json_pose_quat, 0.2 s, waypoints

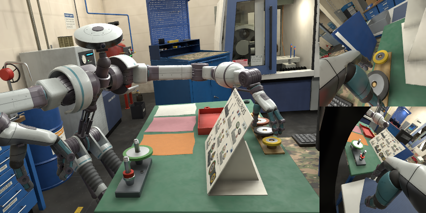R 583 -656 227, 0 -1 -100, 32 95 -1, 58, tips 21 18 154, 30 97 155, 6 97 155. L 897 251 60, 0 0 -100, -87 49 0, 115, tips 22 9 153, 30 -125 155, 6 -126 154. Base. Camera 1184 -946 546, -57 77 -28, 82 57 -11
{"right": {"position": [0.583, -0.656, 0.227], "rotation": [0.000, 0.160, 0.987, -0.003], "gripper": 0.058, "thumb": [0.021, 0.018, 0.154], "index": [0.030, 0.097, 0.155], "middle": [0.006, 0.097, 0.155]}, "left": {"position": [0.897, 0.251, 0.060], "rotation": [0.000, 0.506, -0.862, 0.000], "gripper": 0.115, "thumb": [0.022, 0.009, 0.153], "index": [0.030, -0.125, 0.155], "middle": [0.006, -0.126, 0.154]}, "base": [0.000, 0.000, 0.000]}

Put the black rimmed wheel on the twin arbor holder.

{"right": {"rotation": [-0.001, 0.159, 0.987, 0.000], "thumb": [0.022, 0.018, 0.154]}, "left": {"position": [0.897, 0.252, 0.054], "gripper": 0.114, "thumb": [0.022, 0.008, 0.154], "index": [0.030, -0.126, 0.155], "middle": [0.006, -0.127, 0.154]}}
